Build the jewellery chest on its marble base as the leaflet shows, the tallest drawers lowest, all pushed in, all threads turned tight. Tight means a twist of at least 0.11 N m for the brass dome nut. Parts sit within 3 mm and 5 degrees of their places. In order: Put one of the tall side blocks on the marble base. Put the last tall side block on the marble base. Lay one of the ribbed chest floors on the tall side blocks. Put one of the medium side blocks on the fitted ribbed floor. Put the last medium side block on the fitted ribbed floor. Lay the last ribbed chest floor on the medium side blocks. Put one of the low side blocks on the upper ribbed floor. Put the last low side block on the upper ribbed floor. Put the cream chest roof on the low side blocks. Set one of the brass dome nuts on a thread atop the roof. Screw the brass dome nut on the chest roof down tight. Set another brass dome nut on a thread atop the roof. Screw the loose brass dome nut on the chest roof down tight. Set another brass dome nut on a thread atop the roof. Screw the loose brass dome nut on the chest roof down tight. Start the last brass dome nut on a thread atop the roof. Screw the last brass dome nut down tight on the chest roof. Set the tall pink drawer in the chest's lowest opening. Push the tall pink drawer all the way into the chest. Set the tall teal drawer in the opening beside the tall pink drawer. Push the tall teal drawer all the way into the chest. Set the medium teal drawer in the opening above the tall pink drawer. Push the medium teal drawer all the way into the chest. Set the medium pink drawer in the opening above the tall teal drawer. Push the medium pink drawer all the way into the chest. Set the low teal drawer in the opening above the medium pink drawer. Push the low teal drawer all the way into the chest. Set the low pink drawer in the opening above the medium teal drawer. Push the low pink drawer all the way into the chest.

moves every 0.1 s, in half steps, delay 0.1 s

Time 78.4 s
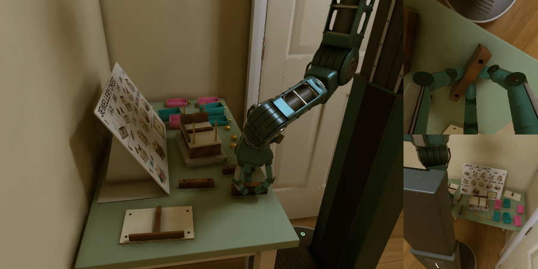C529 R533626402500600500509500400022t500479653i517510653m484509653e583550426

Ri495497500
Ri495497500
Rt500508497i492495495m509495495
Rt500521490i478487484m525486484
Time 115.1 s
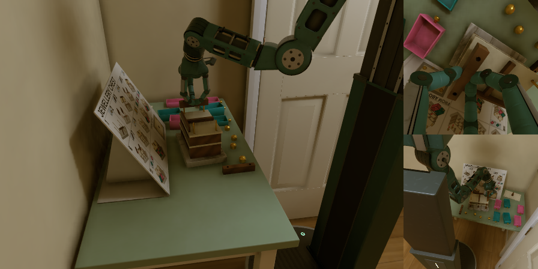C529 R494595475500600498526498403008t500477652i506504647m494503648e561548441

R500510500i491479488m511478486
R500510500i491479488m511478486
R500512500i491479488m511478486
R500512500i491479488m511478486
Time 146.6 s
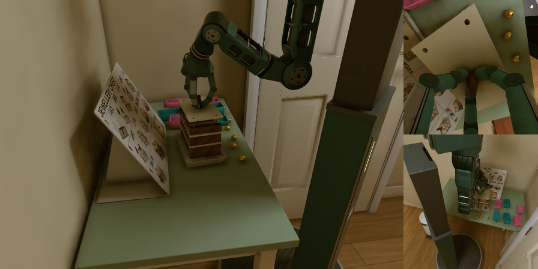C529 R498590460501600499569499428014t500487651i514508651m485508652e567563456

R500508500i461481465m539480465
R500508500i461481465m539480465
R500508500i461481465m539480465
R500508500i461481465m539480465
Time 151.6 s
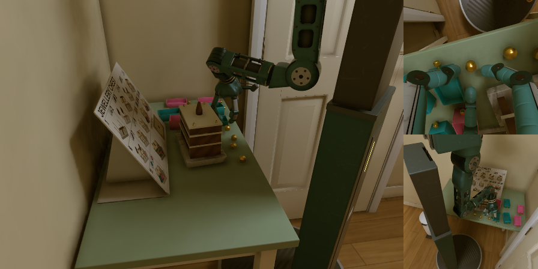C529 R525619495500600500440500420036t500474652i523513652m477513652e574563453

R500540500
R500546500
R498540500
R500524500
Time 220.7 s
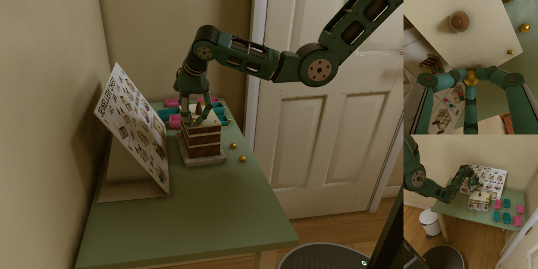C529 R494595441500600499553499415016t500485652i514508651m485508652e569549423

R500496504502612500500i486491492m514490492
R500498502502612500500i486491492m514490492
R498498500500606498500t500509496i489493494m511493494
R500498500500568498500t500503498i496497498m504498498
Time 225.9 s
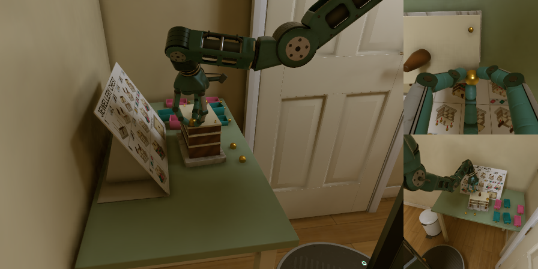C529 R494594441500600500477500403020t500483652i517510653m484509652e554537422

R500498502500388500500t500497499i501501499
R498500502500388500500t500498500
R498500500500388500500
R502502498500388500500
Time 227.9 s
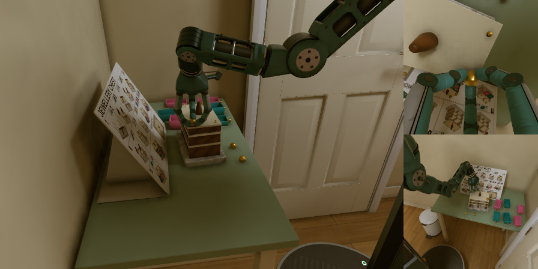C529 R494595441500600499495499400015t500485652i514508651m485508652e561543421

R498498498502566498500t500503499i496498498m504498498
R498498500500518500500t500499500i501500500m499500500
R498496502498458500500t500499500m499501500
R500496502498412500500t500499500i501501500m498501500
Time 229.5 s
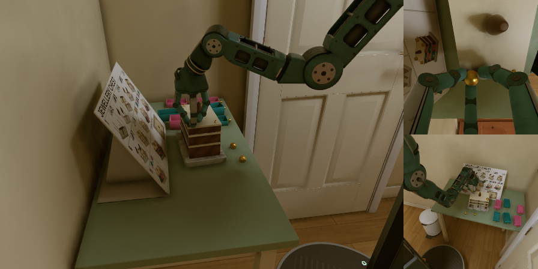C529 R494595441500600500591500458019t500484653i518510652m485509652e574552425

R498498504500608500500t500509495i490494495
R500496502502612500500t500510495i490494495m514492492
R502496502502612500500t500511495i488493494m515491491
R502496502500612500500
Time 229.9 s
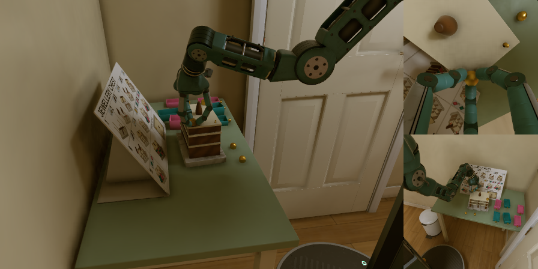C529 R494595441501600500535499406016t500485652i515509651m486508652e567547422

R500498500500610500500
R500498498502604500500t500508496i491495495m512493493
R500498498502566500500t500503499i497498499m504498499
R498498498500518500500t500499500i501500500m499500500
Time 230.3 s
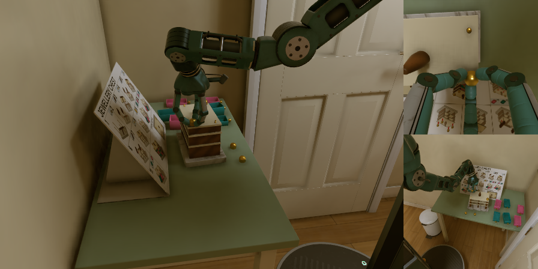C529 R494595441500600500460500408016t500485652i515509651m486508652e554537422

R500496500498458500500t500499500m499501500
R500496502498412500500t500499500i501501500m498501500
R500496502500390500500t500499499i501501499
R500498502500388500500
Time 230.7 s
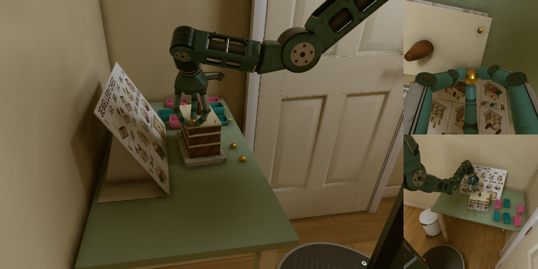C529 R494594441500600499497499400021t500483652i517510651m484509652e557540421

R498500502500388500500
R498502500500388502500t500499500m499501500
R502504498500388502500i499499500
R504504498500396500500t500501501i503502502m502499500
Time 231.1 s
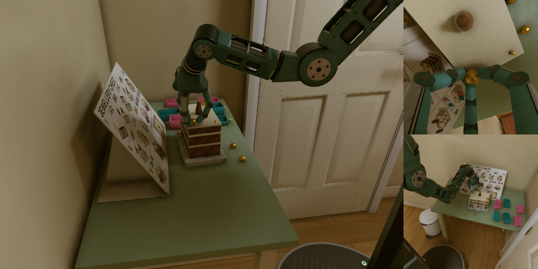C529 R493594441500600500572499430023t500481651i518510651m483510652e569549423

R504502500500434500500t500503501m504498500
hold
Rt500501500i501500500m501500500
R500502500500510500500t500504498i494497498m505497497
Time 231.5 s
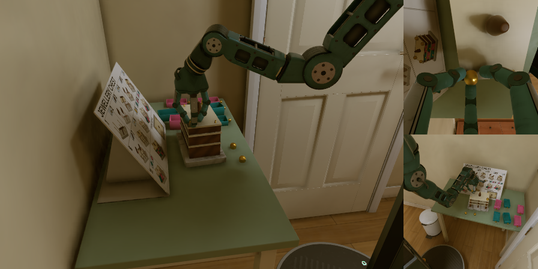C529 R494594441500600500593500464023t500483653i521512652m484509653e574552425

R500500502500546500500t500508496i489494495m511494494
R498498504500586500500t500511494i486492493m514492492
R498498504500608500500
R500496502502612500500t500511494i489494494m515491491
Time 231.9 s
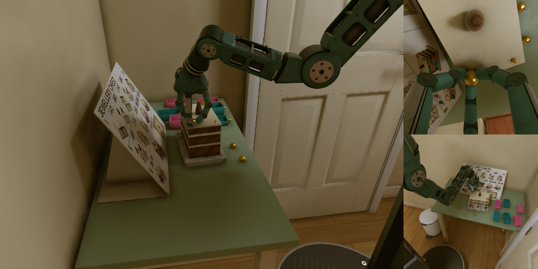C529 R494595441500600499570499429016t500485651i515509650m486508652e571550424

R502496502502612500500i489494495
R502496502500612500500
R500498500500612500500t500510495
R500498498500604500500t500508496i492495496m511493494
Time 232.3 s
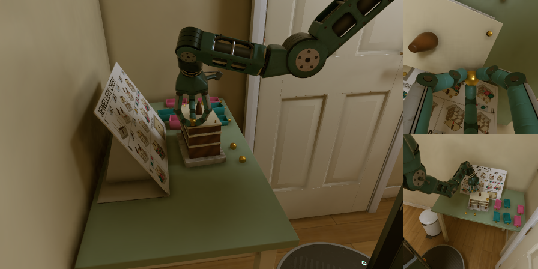C529 R494595441500600499495499400016t500485651i515509650m486508652e561543421

R500498498500566500500t500503499i497498499m504498499
R500498498500518498500t500499500i501500500m499500500
R500496500500458500500i501501500m499501500
R500496502500412500500t500499499i501501499m499501499
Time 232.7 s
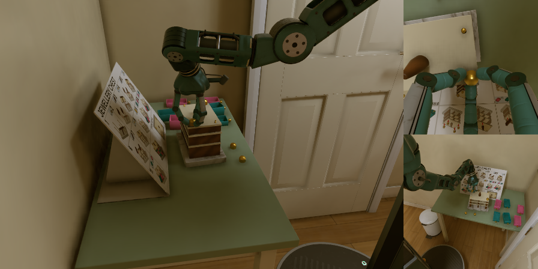C529 R494595441500600500461500408019t500483652i516509651m485509652e553535422

R500498502500390500500i500500499
R500498502500388500500
R498500502500388500500
R498502500500388502500
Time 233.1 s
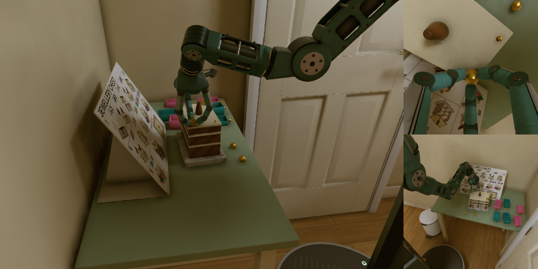C529 R494594441501600500538499407021t500483651i517510650m483510651e564545422

R502504500500388502500
R504504498500396500500t500499502i504502502m500500501
R502502500500434500500t500501502m498501501
R502502500t500502501
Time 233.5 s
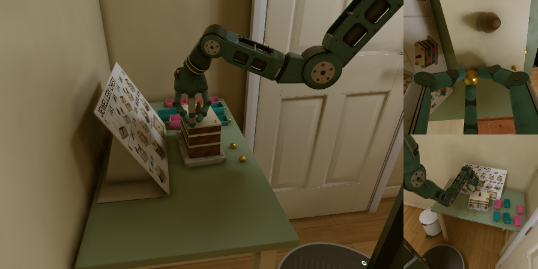C529 R494595441501600500591499459023t500482652i519511651m483510652e573551425

R502502500500496500500t500505500
Rt500501499i499500500m501499500
Rt500506497i493496497m507496497
Rt500510494i487493494m513492493
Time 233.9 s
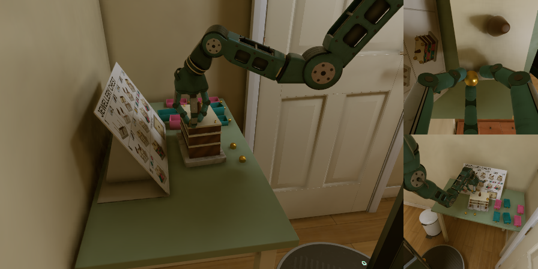C529 R494595441500600500593500464024t500483653i521512652m483510652e574552425

Rt500513494i485491493m515491492
R502498500500508500500i490494495
R500496500500546500500
R498494502500588500500t500512494
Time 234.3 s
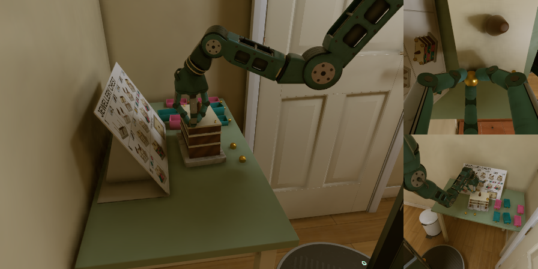C529 R494595441500600500591500458016t500485652i515508650m485508651e574552425

R500494502500610500500
R500494502502612500500
R502496502502612500500
R502496500500612500500
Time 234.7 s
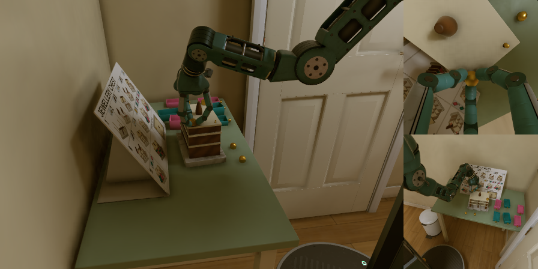C529 R494595441500600500535499406016t500485652i515509650m485509651e567547422

R500496498500612500500
R498498496500604500500t500509496i493496496m510493494
R498498498502566500500t500503499i497498499m503498499
R498496498500518500500t500499500i501500500m499500500
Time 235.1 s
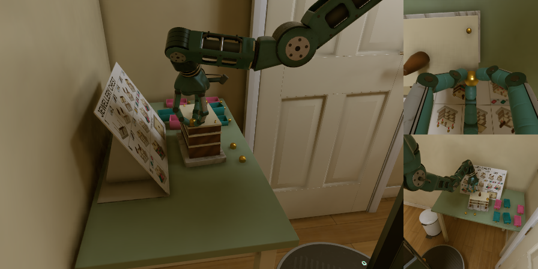C529 R494595441500600500460500408016t500485652i515509650m485509651e554537422

R498496500498458500500m499501500
R500496502498412500500t500499500i501501500m498501500
R502498502500390500500t500500499
R500498502500388500500i500500499
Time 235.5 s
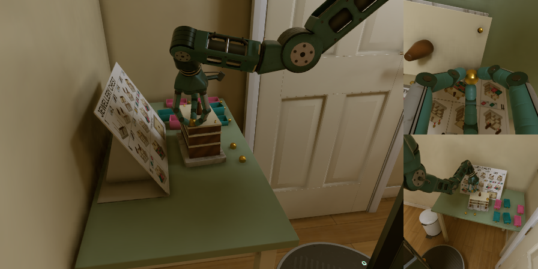C529 R494594441500600499487499401020t500483652i517510651m484509652e557540421

R498500500500388500500
R498502500500388502500
R502504500500388502500
R504504498500396502500t500501501i505503503m501499501
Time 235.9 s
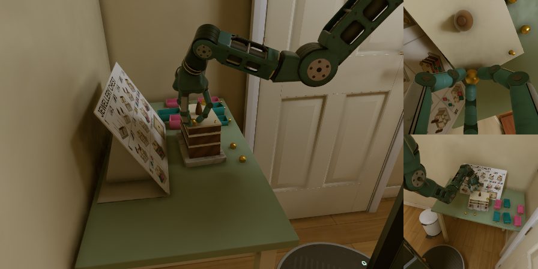C529 R493594441500600499572499430021t500483651i517510650m483510652e569549423

R504502500500434502500t500503501m503498501
R502502500500476500500t500498501
Rm505497500
R500502498500510500500t500505498i494496498m506496497
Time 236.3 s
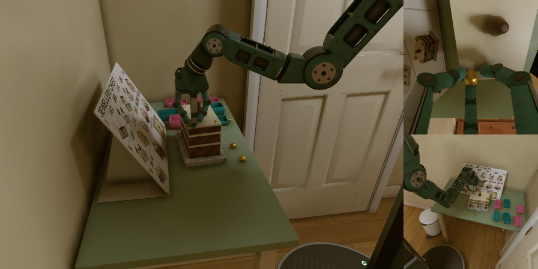C529 R494595441500600500593500464024t500482653i522513653m484509653e574552425

R500498502500548500500t500511496i489493495m510494494
R498498504500586498500t500508497i492496497m506496496
R498498506500606498500m507496496
R502496504502612500500t500508497i495497498m509495495
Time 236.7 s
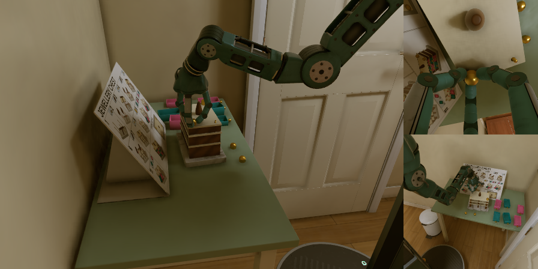C529 R494595441501600499570499428017t500484652i516509651m486508652e571550424

R504496502502614500500t500509496i493496497m511494494
R504496502500612500500t500510495i492496496m513493492
R502498500500610500500t500511494i491495495m515492491
R500498496502604500500t500509496i492496496m512493493
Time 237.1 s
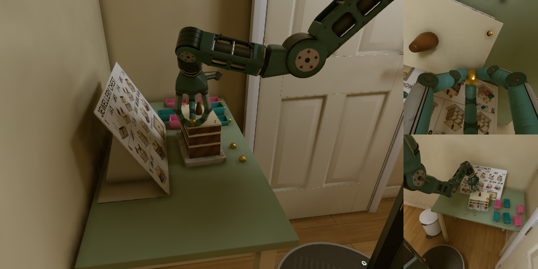C529 R494595441500600499495499400016t500485652i516509650m486508652e561543421

R500498496502568500500t500503499i497499499m504498498
R500498498500518500500t500499500i501500500m499501500
R500496500498458500500t500499500i501501500m498501500
R502494502498412500500t500498500i502501500m498501500
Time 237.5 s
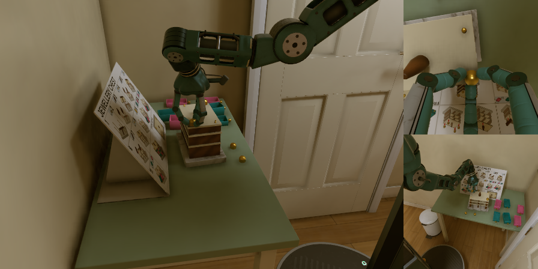C529 R494595441500600500461500408019t500483653i517510651m485509652e553535422

R502496502500390500500t500498500i502501500m498501500
R500498502500386500500m498501500
R498500500500388500500i499500500
R498502500500388500500t500497500m498501500
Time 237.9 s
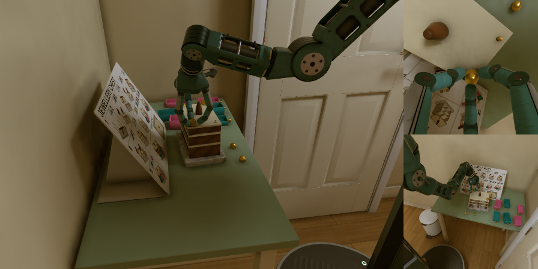C529 R494594441501600499538499407024t500481653i519511651m483510652e564545422

R502504500500388502500i499499501
R504504498500396502500t500503500i501501502m502499500
R504502500500436502500t500505500i498499501m504498500
R502502500500476500500t500505500i497498501
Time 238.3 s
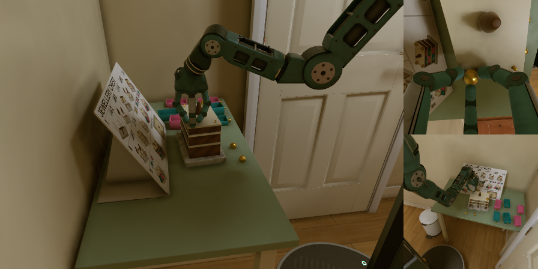C529 R494595440500600500591500460024t500481653i518511652m482510652e573551425

Rt500501500i496498500m504498500
R500502500500510500500i496498500m499500500
R498500502500548500500i498499500
R498496502500588500500t500507497i494496497m507496497
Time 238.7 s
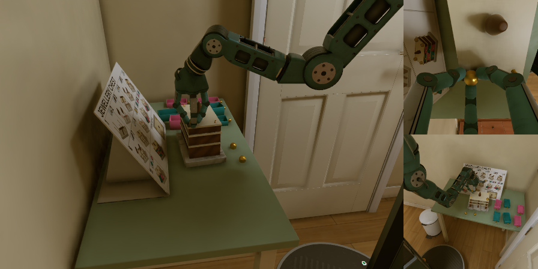C529 R494595441500600500592500461019t500482653i516509653m484509653e574552425

R498496502500606500500t500511496i489493494m513493494
R498498500500610500500t500514493i483490490m518489490
R500498500502612500500
R502496500502614500500t500512494
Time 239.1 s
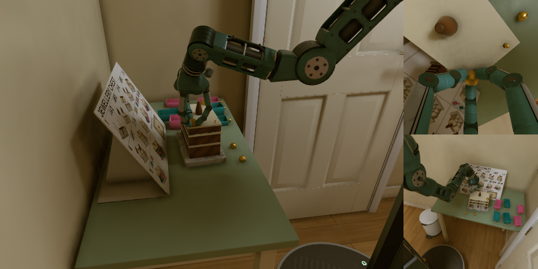C529 R494595441500600499536499407016t500485652i514508652m485509652e567548422

R500498498500612498500
R498498498500604498500t500509496i488493493m513493493
R498498498502568500500t500503499i496498498m504498498
R498498498500520500500t500499500i501500500m499500500
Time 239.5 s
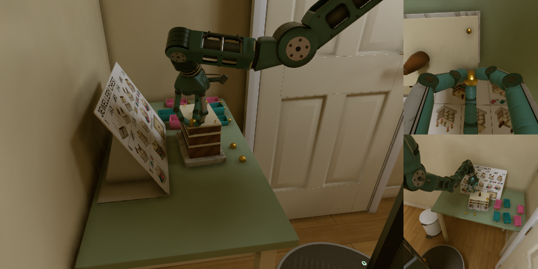C529 R494595441500600500461500408016t500485652i514508652m485509652e554537422

R498496500498458500500m499501500
R500496502498412500500t500499499i501501500m498501500
R500496502500390500500t500499499i501501499m498501500
R498498502502386500500t500497499i503501499m497502500
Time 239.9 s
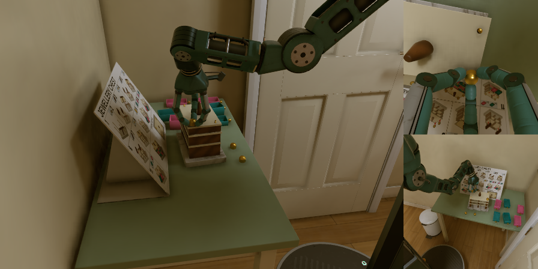C529 R494594441500600499487499401020t500483653i516509653m483510653e558540421

R498500500502388500500m498501500
R498502500500388500500
R502504500500388500500
R504504498500396502500t500501501i499499501m503498500
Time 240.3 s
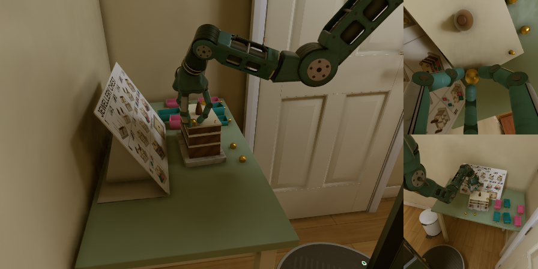C529 R493594441501600500572499430026t500480652i519511652m481511653e569549423

R504502500500434502500t500503501i497498501m505497500
R502502500t500503501
Rt500505500i495497500m505497500
Rt500505500i495497500m501500500
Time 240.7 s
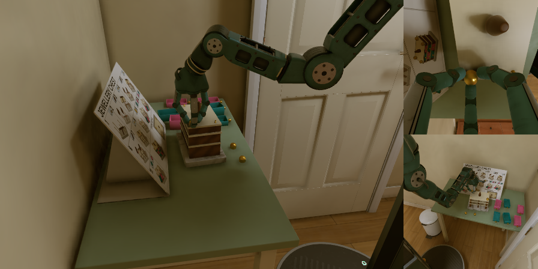C529 R494595441500600500593500463020t500482653i517510653m484509653e574552425

Rt500502499i498499499m502499499
Rt500506497i492495495m509495495
R500500500500508500500t500510494i486492491m515491491
R500498502500546500500t500511494i485492491m515491491
R498496504500586500500i486492492
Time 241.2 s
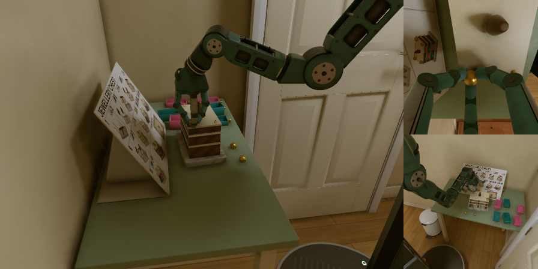C529 R494595441500600500592500461016t500484652i515508652m486508652e574552425

R498496502500608500500t500512494i486492492m516491491
R500494502500612500500i484491491m517490490
R500494502500612500500
R502496502500612500500
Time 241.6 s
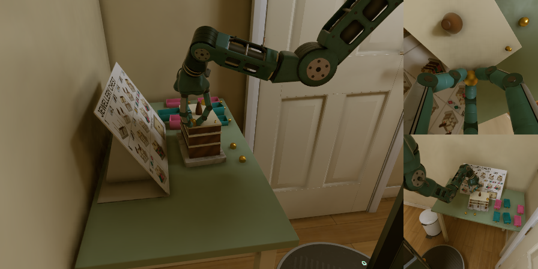C529 R494595441500600499544499410016t500485652i514508652m486508652e567548422

R500496500502612500500
R500498498502604500500t500509496i488493494m513492493
R500498498500566500500t500503499i496498498m505497498
R500498500500518500500t500499500i501500500m499500500
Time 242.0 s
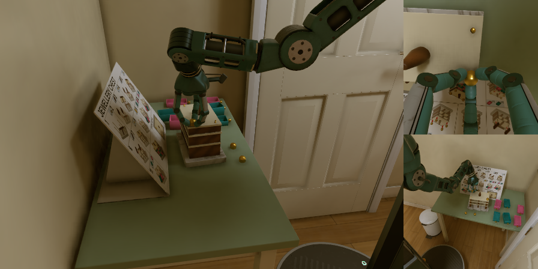C529 R494595441500600500466500406016t500484652i514508652m486508652e555537422

R500496502500458500500m499501500
R500494502500412500500t500498500i501501500m498501500
R502496502500390500500t500498499i501501499
R500498502500388500500t500497499i502501499m497501499
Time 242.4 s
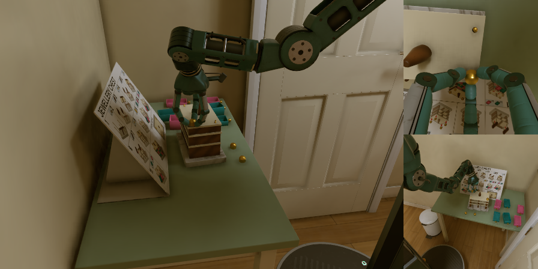C529 R494594441500600500487500401020t500482652i517510653m484509653e558540421

R498502502500388500500
R498502500500388500500t500499500m498501500
R502502498500390500500t500499501
R504504498500396500500t500501501i499499501m501499501
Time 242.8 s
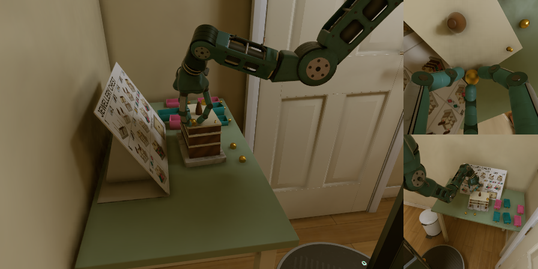C529 R494594441500600499564499423025t500480651i518511652m482511652e569549423

R504504500500434502500t500503501i497498501m504498500
R502502500500476502500t500505500m505497500
Rt500505500i495497500m505497500
R500500500500508500500t500501500i495497500m501500500
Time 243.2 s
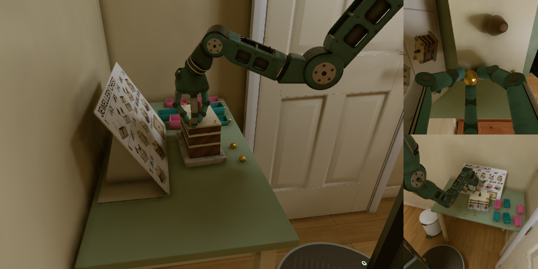C529 R494595441500600500593500463021t500482653i516510653m484509653e574552425

R498500502500546498500t500501499i498499499m502499499
R498498502500588498500t500506497i493496496m508495496
R498498502500608500500t500512495i487493492m515491492
R498496502502612500500t500514494i484491490m519489489
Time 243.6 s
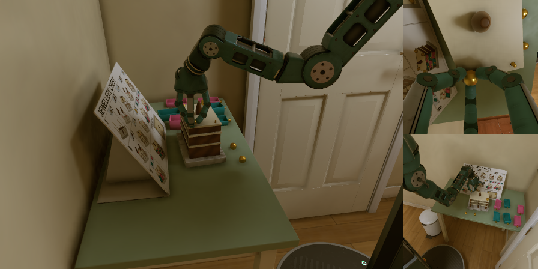C529 R494595441501600499577499436018t500483652i515508653m484509653e571550424

R500496502502614500500
R500496502502612500500t500512494i484491491
R500496500500612500500m517490490
R498498498500604500500t500509496i488493494m513492493
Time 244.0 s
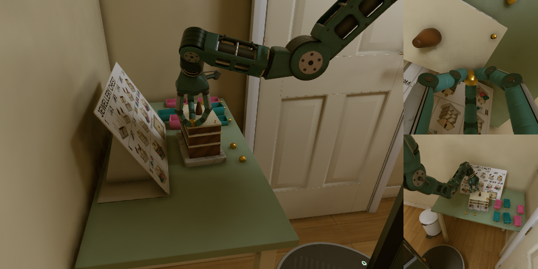C529 R494595441500600499505499400015t500485652i514508652m485509653e561543421

R498498498502568498500t500503499i496498498m505497498
R498498500500520498500t500499500i501500500m499500500
R498496502498458500500m499501500
R500496504498412500500t500499500i501501500m498501500
